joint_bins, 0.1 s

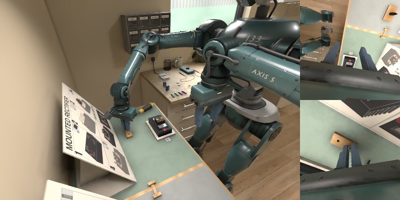R joints 93 16 -125 62 -69 61 -4, 566 -137 28, -1 0 -100, 70 -71 -1, 8. L joints 90 45 -77 123 96 -101 -11, 361 152 223, 1 0 -100, 100 1 1, 51. Torso joints 416. Base. Camera 647 416 528, -31 -79 -54, -92 39 -5

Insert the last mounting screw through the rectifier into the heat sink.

130 129 128 130 128 129 128 13 128 128 128 128 128 128 128 117 128 128 128 128
